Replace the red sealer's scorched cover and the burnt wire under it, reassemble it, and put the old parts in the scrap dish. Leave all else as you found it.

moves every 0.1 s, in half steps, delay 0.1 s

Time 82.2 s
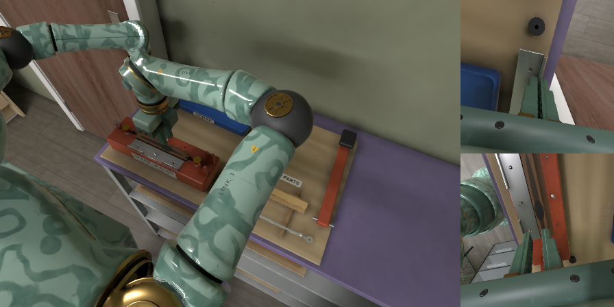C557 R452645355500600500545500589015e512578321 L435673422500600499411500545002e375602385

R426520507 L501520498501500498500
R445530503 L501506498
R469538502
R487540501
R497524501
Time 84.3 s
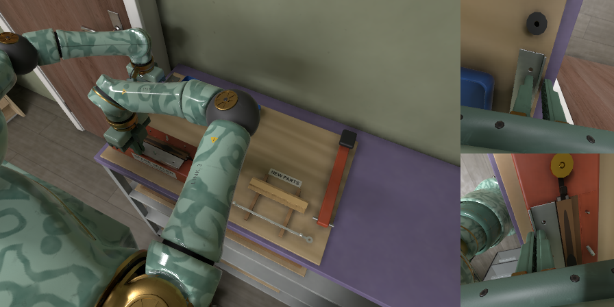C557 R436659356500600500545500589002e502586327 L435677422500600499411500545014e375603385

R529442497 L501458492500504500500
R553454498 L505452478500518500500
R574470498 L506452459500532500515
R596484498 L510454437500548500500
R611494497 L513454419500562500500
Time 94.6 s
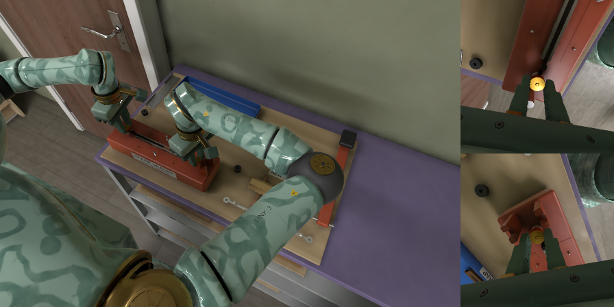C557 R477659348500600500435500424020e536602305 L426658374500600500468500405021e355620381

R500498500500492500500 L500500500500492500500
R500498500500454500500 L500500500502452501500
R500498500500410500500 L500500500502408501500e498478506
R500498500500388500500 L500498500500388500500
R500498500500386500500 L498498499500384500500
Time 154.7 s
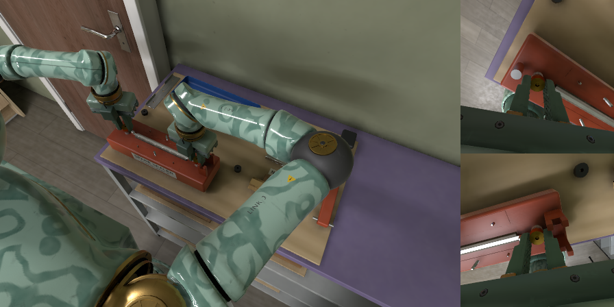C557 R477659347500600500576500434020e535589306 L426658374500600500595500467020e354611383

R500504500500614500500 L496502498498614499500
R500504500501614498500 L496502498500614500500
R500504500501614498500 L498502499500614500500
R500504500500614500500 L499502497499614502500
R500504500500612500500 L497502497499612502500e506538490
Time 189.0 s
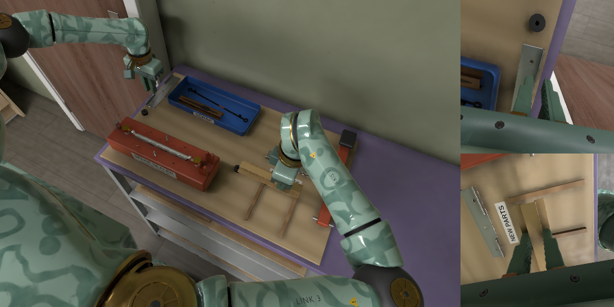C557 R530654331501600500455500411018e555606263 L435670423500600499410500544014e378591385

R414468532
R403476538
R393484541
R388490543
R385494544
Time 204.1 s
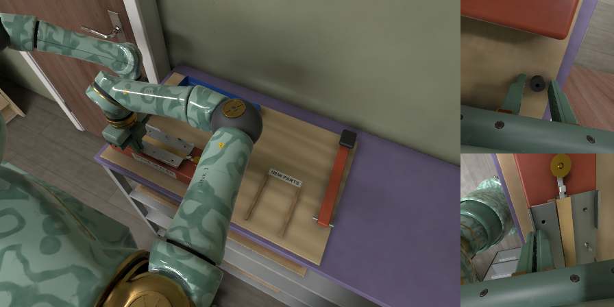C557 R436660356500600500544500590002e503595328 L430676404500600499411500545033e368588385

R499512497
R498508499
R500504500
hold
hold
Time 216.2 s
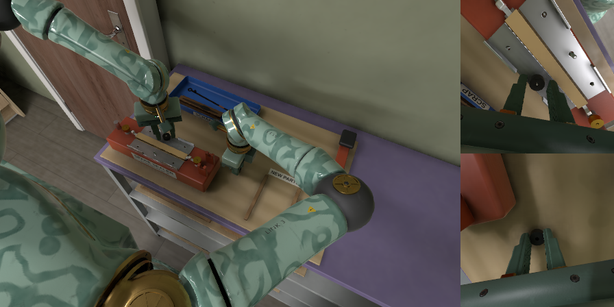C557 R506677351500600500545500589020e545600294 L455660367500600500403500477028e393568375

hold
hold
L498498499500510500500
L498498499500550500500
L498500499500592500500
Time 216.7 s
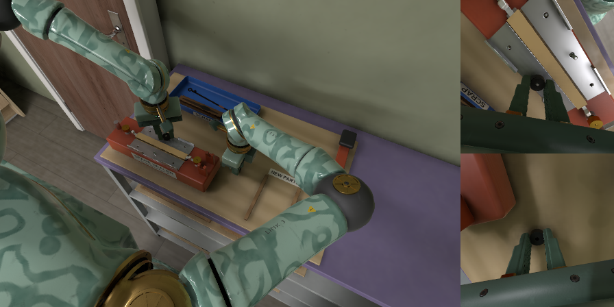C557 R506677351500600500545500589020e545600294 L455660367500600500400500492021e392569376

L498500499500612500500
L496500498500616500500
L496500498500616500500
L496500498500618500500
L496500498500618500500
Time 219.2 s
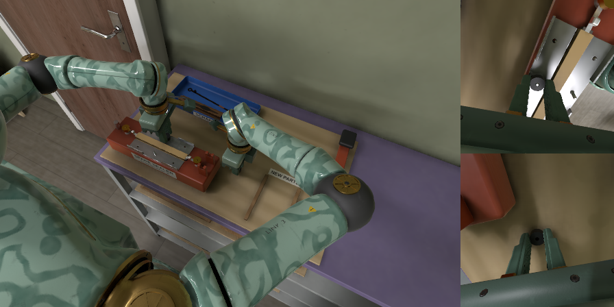C557 R506677351500600500545500589020e545600294 L455659367501600501468501405021e385616382

L496500498499500502500
hold
hold
L496500498500500500510
L496500498500500500509
hold
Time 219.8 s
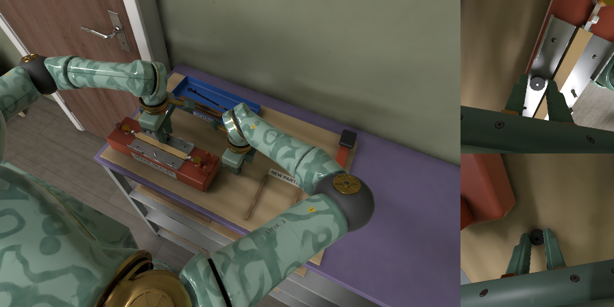C557 R506677351500600500545500589020e545600294 L455659367501600501467501406030e384616382

hold
L501500498499490502500
L501500498500450500500
L501498498500408500500e500478506
L500498500500388500500
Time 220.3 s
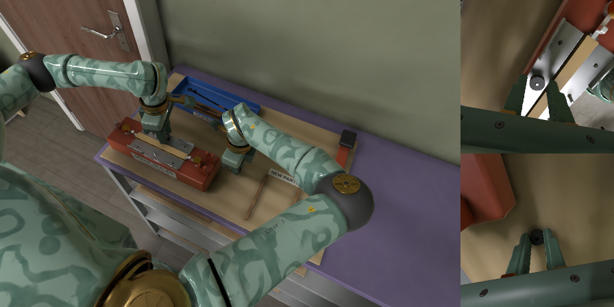C557 R506677351500600500545500589020e545600294 L455660367500600500503500400030e384613382

L500498500500384500500
L500498500502384501500
L499498497502382501500
L499498497500382500500
L498498499500384500500
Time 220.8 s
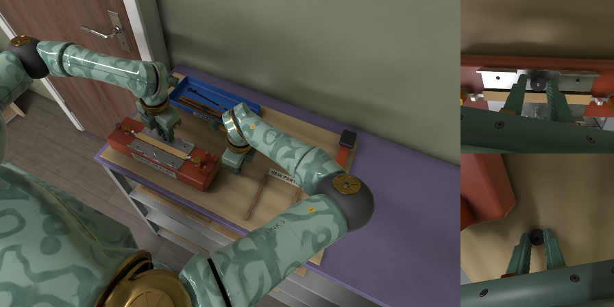C557 R506677351500600500545500589020e545600294 L455660367500600500590500457030e385603384

L500498500500384500500
L500498500500384500500
L500498500500384500500
L501498498500382500500
L501498498502384501500
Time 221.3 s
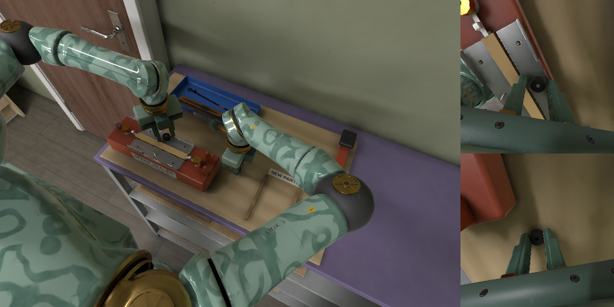C557 R506677351500600500545500589020e545600294 L455660367500600500579500561030e385593384

L500498500502384501500
L500498500500384500500
L498498499500384500500
L498498499500382500500
L500498500500382500500
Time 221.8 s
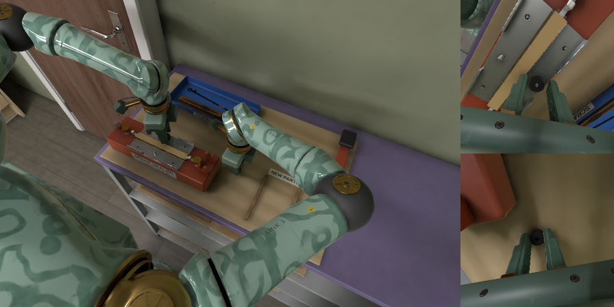C557 R506677351500600500545500589020e545600294 L455659367500600500482500598030e388583382

L500500500500384500500
L501500498500384500500
L499498497500382500500
L498498499500384500500
L500498500500384500500
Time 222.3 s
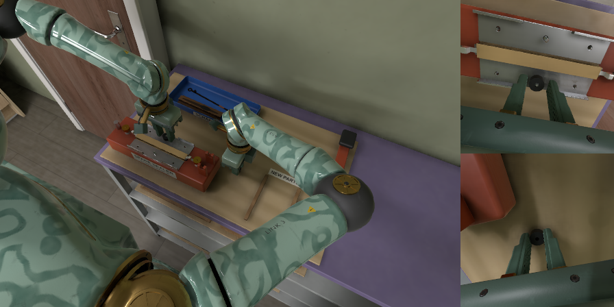C557 R506677351500600500545500589020e545600294 L455660367500600500404500529030e391572378

L500498500500392500500
L501498498500432500500
L499498497500476500470
hold
hold
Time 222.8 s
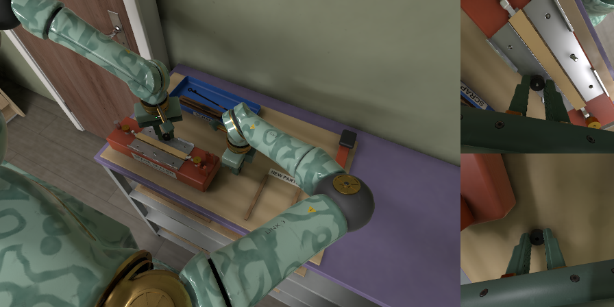C557 R506677351500600500545500589020e545600294 L455660367500600500403500477021e394567375

hold
L498498499500508500500
L498500499500550500500
L498500499500594500500
L498500499500612500500
L498500499500616500500
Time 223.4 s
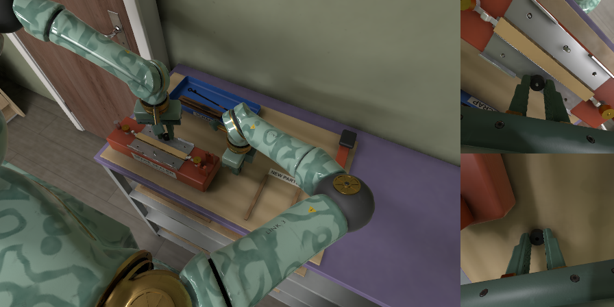C557 R506677351500600500545500589020e545600294 L455659367500600500401500513021e392571377

L498500499498618499500
L498500499498618499500
L498500499500616500500
L498500499500616500500
L496500498500618500500
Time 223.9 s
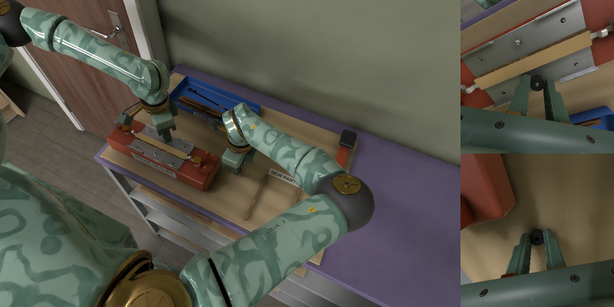C557 R506677351500600500545500589020e545600294 L456659367500600500476500597021e387585382

L496500498500616500500
L496500498500616500500
L496500498500616500500
L496500498500618500500
L496500498499618502500
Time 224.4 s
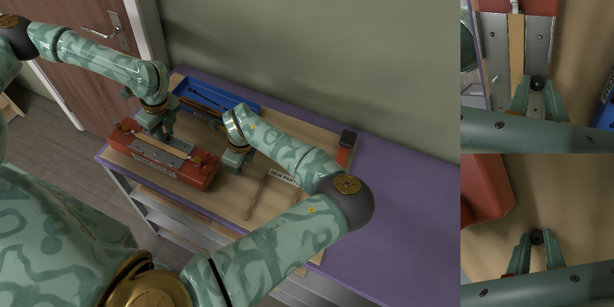C557 R506677351500600500545500589020e545600294 L456659367500600500568500573021e385593384

L496500498499616502500
L496500498500616500500
L496500498500618500500
L496500498500618500500
L496500498499616502500
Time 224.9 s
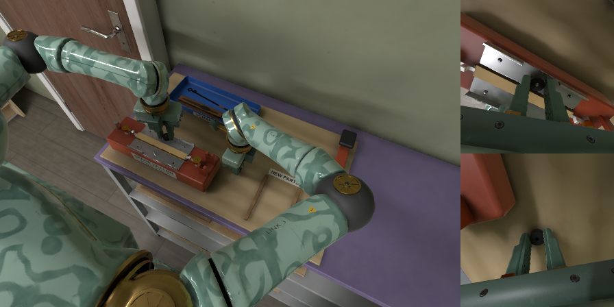C557 R506677351500600500545500589020e545600294 L456659367500600501592500462021e385604384

L496500498499616502500
L496502498498616499500
L496502498498616499500
L496502498500618500500
L496502498499610502500
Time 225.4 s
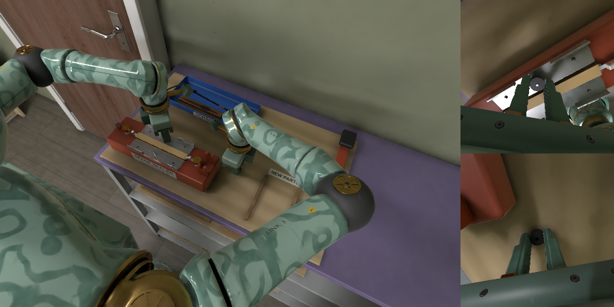C557 R506677351500600500545500589020e545600294 L456659367501600500509500400021e384613382

L496502498499568502500
hold
L496502498500504500500
hold
hold
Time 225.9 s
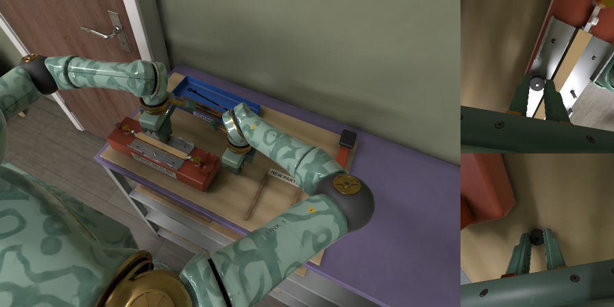C557 R506677351500600500545500589020e545600294 L456659367501600500467501405021e385616382

L496500498499498502510
L496500498499498502509
hold
L499500497
L501500498500492500500
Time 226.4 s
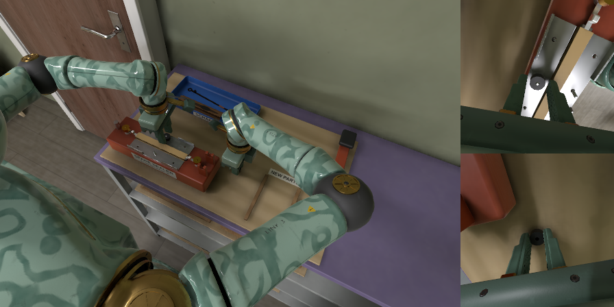C557 R505677351500600500545500589020e545600294 L455659367500600500468500405030e385616382

L501500498500452500500e499492502
L498498499500408500500
L498498499502388501500
L501498498502384501500
L501498498500382500500
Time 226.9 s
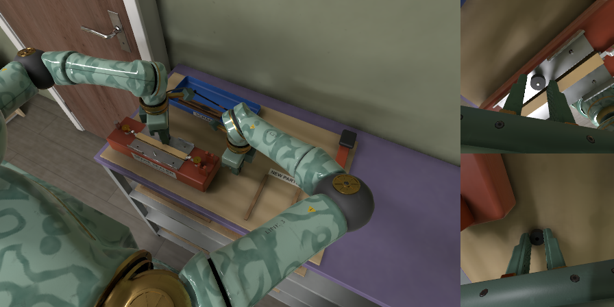C557 R506677351500600500545500589020e545600294 L455660367500600501534501406030e385609383

L500500500500382500500
L498500499500384500500
L500498500500384500500
L500498500500382500500
L500498500502384501500
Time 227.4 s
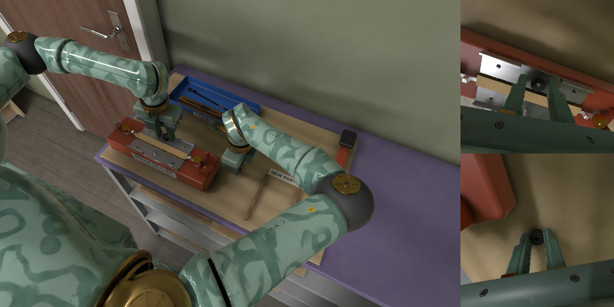C557 R506677351500600500545500589020e545600294 L455660367500600500599500489030e385599384

L499498497502384501500
L499498497500384500500
L500498500500384500500
L500498500500384500500
L500498500500382500500
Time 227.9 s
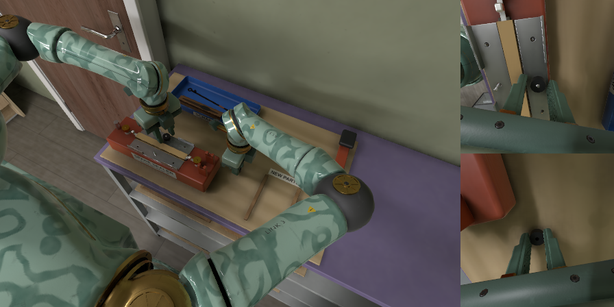C557 R506677351500600500545500589020e545600294 L455660367500600500556500583030e386589383

L500498500500382500500
L500498500500384500500
L499498497500384500500
L499498497500384500500
L500498500500382500500
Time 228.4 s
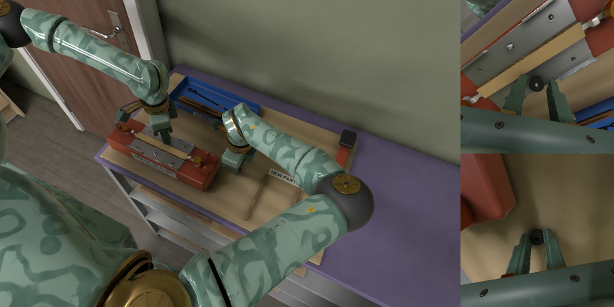C557 R506677351500600500545500589020e545600294 L455660367500600500452500588030e389579381

L500498500500382500500
L500498500500384500500
L499500497500384500500
L500500500500392500500
L500498500500432500500
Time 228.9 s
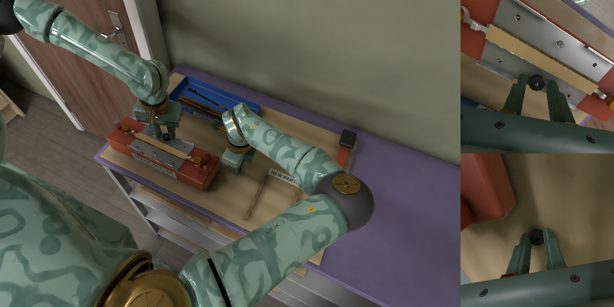C557 R506677351500600500545500589020e545600294 L455660367500600500400500507030e392570377

L500498500500476500470
hold
hold
hold
L499498497500508500500
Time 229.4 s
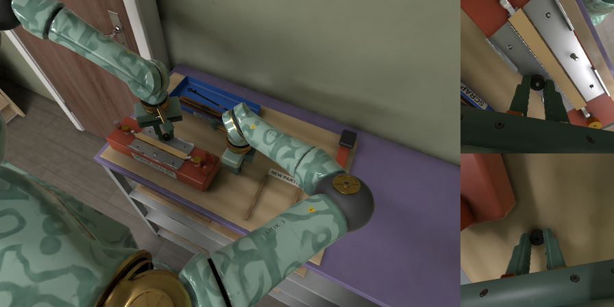C557 R506677351500600500545500589020e545600294 L455660367500600500403500477020e394567375

L499498497500550500500
L498500499500594500500
L498500499498612499500
L498500499498614499500
L496500498500616500500
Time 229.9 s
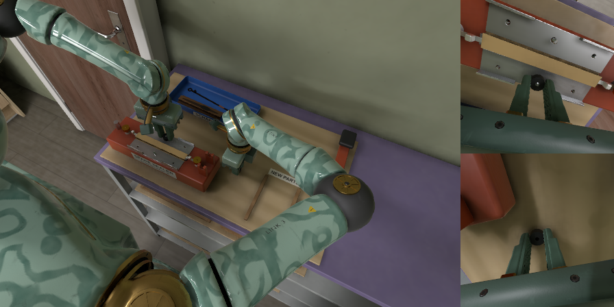C557 R506677351500600500545500589020e545600294 L456660367500600500415500553020e390576380

L496500498500616500500
L496500498500616500500
L496500498500618500500
L496500498500618500500
L496500498500616500500
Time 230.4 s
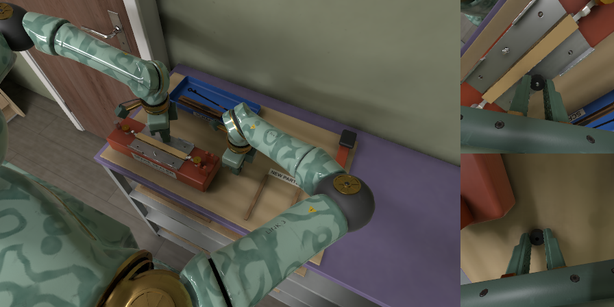C557 R506677351500600500545500589020e545600294 L456660367500600500509500600020e387587383

L496500500500616500500
L496500500499618502500
L496500500499618502500
L496500500500616500500
L496500500500616500500
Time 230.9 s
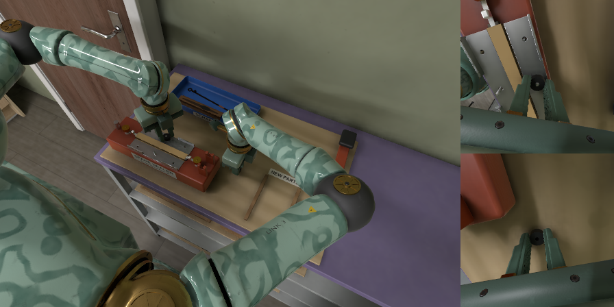C557 R506677351500600500545500589020e545600294 L456660367500600500593500538020e385597384

L496500500500618500500
L496500500500616500500
L496500500500616500500
L496500500500616500500
L496500498500616500500
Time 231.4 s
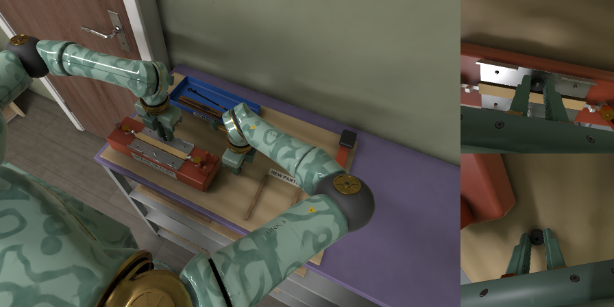C557 R506677351500600500545500589020e545600294 L456659367500600500576500434020e384606384

L496502498500616500500
L496502498500616500500
L496502498500616500500
L496502498499610502500e502540490
L496502498499570502500
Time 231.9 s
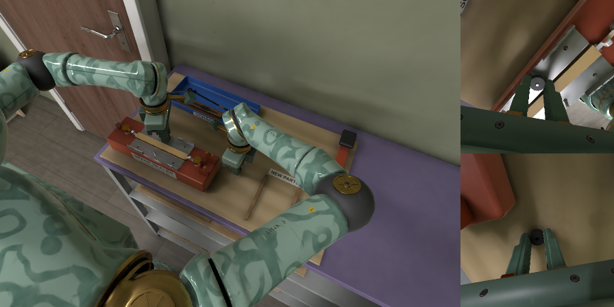C557 R506677351500600500545500589020e545600294 L456659367500600501478501402020e385615382

hold
L496502498498504499500
hold
L496502498499500502500
hold
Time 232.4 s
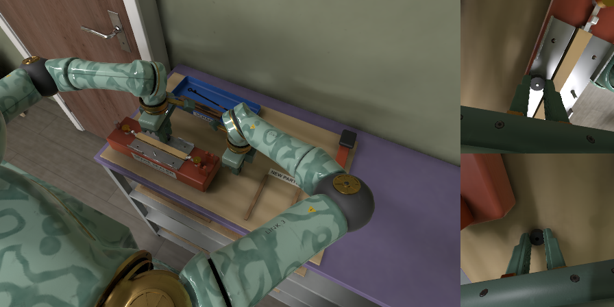C557 R506677351500600500545500589020e545600294 L456659367501600500467501405020e385617381

L496502498499498502510
hold
hold
L501498498500500500500
L501498498500492500500
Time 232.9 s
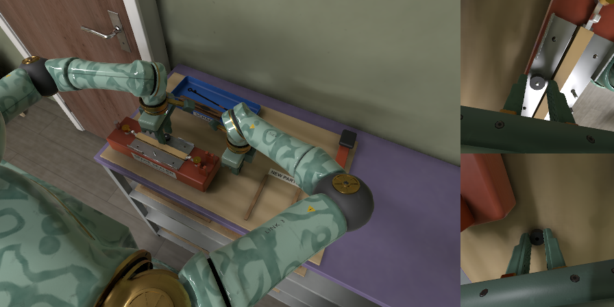C557 R505677351500600500545500589020e545600294 L455660367500600500468500405030e385617381

L499498497500452500500
L498498499502408501500
L500498500502386501500
L500500500500382500500
L500500500500382500500
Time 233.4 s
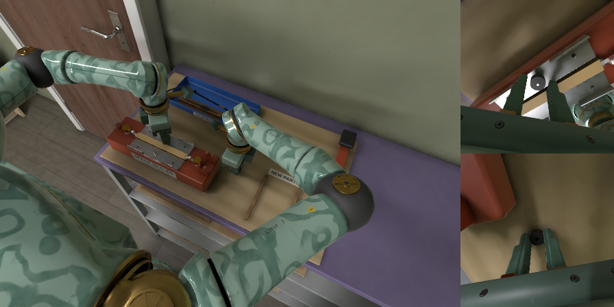C557 R506677351500600500545500589020e545600294 L455660367500600500545500411030e384609383

L500498500500384500500
L501498498502384501500
L498498499502384501500
L500498500500384500500
L500498500500384500500
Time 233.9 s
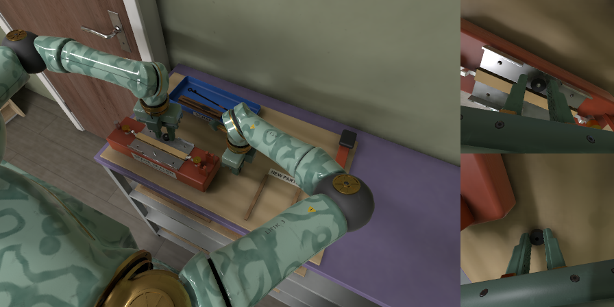C557 R506677351500600500545500589020e545600294 L455660367500600500600500499030e385599384

L501498498500382500500
L499498497500384500500
L499498497500384500500
L500498500500382500500
L500498500500384500500
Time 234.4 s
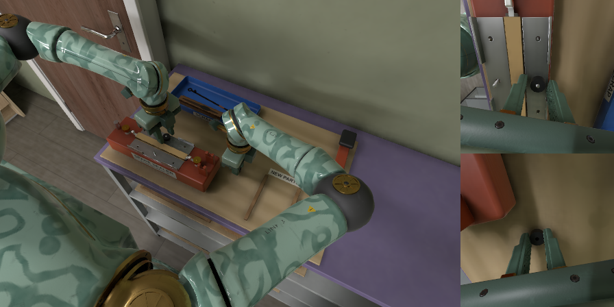C557 R506677351500600500545500589020e545600294 L455660367500600500546500589030e386589383

L500498500500384500500
L498498499500384500500
L499498497500382500500
L501500498499384502500
L500498500499384502500
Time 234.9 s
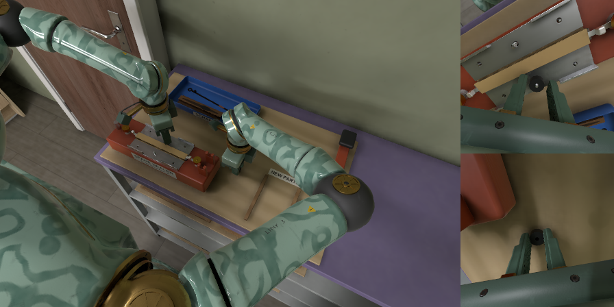C557 R506677351500600500545500589020e545600294 L455660367500600500442500581030e389579381

L500498500500384500500
L500498500501384498500
L501498498500384500500
L500498500500390500500
L500498500500432500500
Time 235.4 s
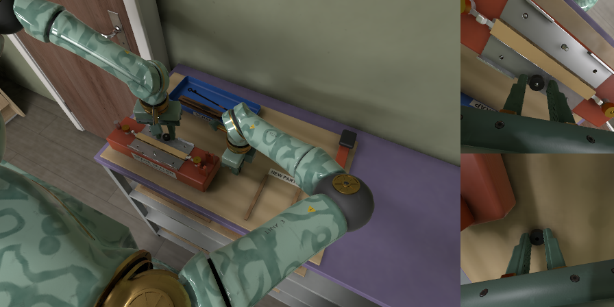C557 R506677351500600500545500589020e545600294 L455660367500600500401500487030e393569376

L498498499500476500470
hold
hold
hold
L498500499500510500500
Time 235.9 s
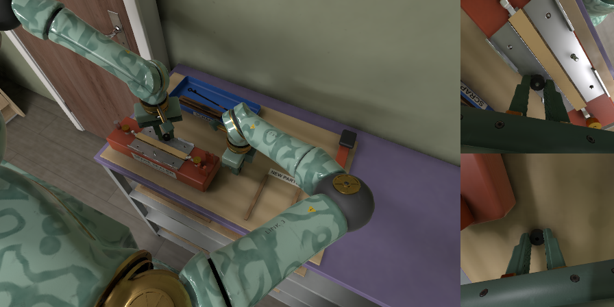C557 R506677351500600500545500589020e545600294 L455660367500600500403500477021e393568376

L498500499500550500500
L498500499500592500500
L498500499500612500500
L498500499500616500500
L496500498500616500500
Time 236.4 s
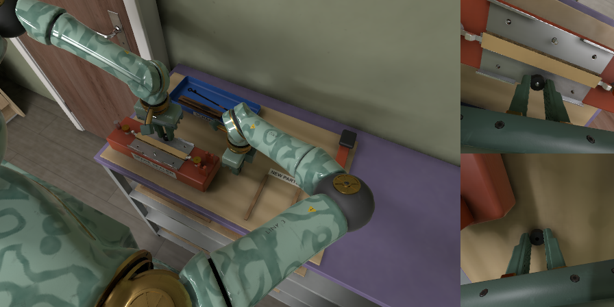C557 R506677351500600500545500589020e545600294 L456660367500600500415500552021e390576380

L496500498500616500500
L496500498500616500500
L496500498500616500500
L496500498499616502500
L496500498499618502500
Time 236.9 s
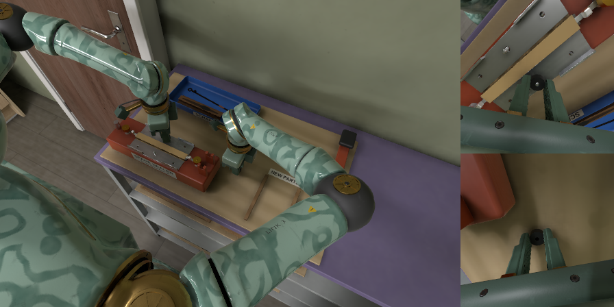C557 R506677351500600500545500589020e545600294 L456660367500600500507500600020e387587383

L496500498499616502500
L496500500500616500500
L496500500498616499500
L496500500500618500500
L496500500500616500500
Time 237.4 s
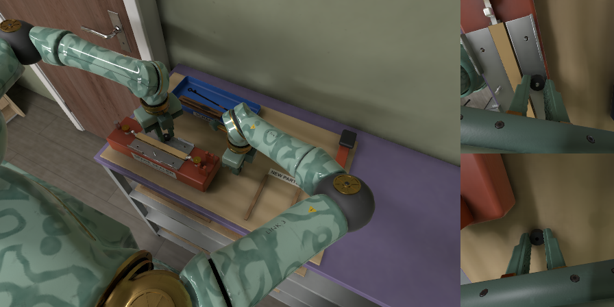C557 R506677351500600500545500589020e545600294 L456660367500600500591500540020e385597384

L496500500500616500500
L496500500500616500500
L496502500500618500500
L496502498500616500500
L496502498500616500500
